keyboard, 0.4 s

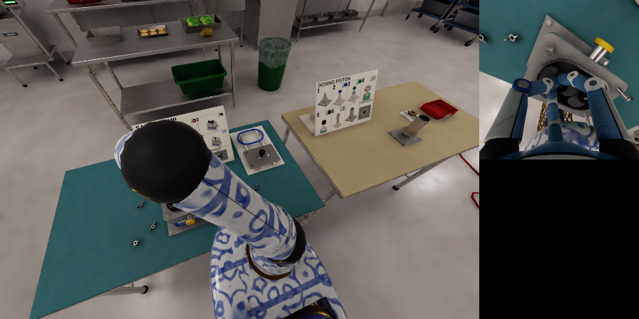R -254 655 275, -1 100 0, 93 1 36, 4, tips 0 -7 141, 10 0 142, -10 -9 138. Base. Head -20 54. Camera 809, 0 81 58, 100 0 0

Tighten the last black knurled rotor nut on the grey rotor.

> a9 r1 w5 q3 z9 thumb -1 -20 10 index 27 14 18 middle -24 3 11 B -1 -1 0.0
